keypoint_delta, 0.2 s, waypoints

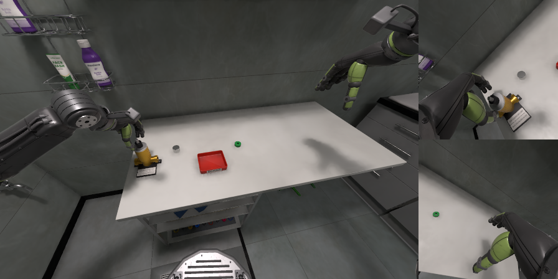R 355 185 378, 0 100 0, -2 0 100, 96, tips 15 -12 123, 21 106 124, 4 106 125, -13 107 122, -28 104 102. L -266 354 366, 0 100 0, 1 0 -100, 51, tips 15 -13 124, 24 -80 126, 6 -80 125, -10 -40 66, -21 -39 60. Camera 492, 0 69 72, 100 0 0

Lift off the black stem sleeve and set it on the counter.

R500500500500501501501501501 L500505501501500495501501504t500500500i500500500m500500500r500500500l500500499
